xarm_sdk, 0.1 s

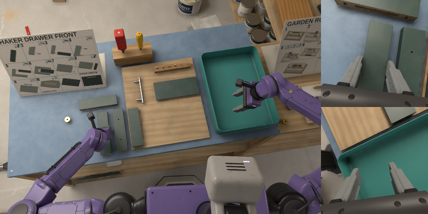R 471 -207 1005, 5 37 -93, 99 -14 0, 60. L 405 378 883, 42 5 -90, 12 -99 0, 49. Base. Camera 86 125 2066, 33 -1 -94, -4 -100 0
right.set_servo_cartesian([471.3, -207.3, 1005.4, 179.9, -21.9, 82.1])
right.set_gripper_position(543)
left.set_servo_cartesian([404.5, 378.4, 883.5, 179.7, -25.2, 7.3])
left.set_gripper_position(446)
base.move(0.0, 0.0, 0.0)

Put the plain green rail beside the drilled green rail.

right.set_servo_cartesian([473.1, -215.3, 1004.3, 180.0, -21.8, 82.1])
left.set_servo_cartesian([404.7, 378.5, 882.4, 179.8, -24.7, 7.2])
left.set_gripper_position(546)
